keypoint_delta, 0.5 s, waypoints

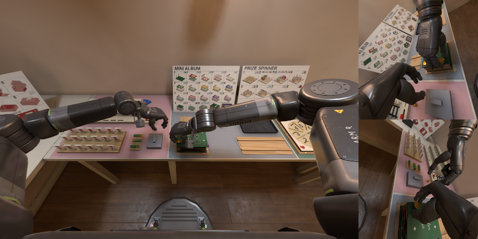R -2 525 318, 1 100 0, -89 1 45, 24, tips 15 27 124, 24 66 125, 6 66 125, -10 41 63, -21 39 57. L -102 487 378, 0 100 0, -87 0 -50, 28, tips 15 -25 125, 24 -68 125, 6 -68 126, -10 -40 66, -21 -39 59. Base. Head 0 47. Camera 603, 0 75 66, 100 0 0

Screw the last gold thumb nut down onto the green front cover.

R500500501500500520500499481t500500500i500500500m500500500r500500502l500500502 L500501501495499495503499500t500500500i500500500m500500500r500500500l500500500 B500500500
